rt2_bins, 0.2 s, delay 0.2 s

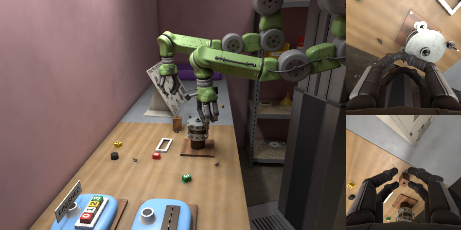R 502 -354 175, 0 0 -100, -99 -16 0, 20, tips 18 -18 146, 18 18 147, -18 18 146, -18 -18 146. L 421 -1 149, -11 -1 -99, 9 -100 0, 0, tips 19 3 144, 18 -9 146, -18 -4 144, -18 4 144. Base. Camera 768 906 563, -20 -91 -37, -97 23 -4

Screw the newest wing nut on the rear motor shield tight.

0 128 128 128 128 128 128 214 128 128 128 128 128 128 128 128 128 128 128 128 130 131 128 129 129 40 255 128 131 133 128 126 135 128 126 135 128 130 135 128 128 128
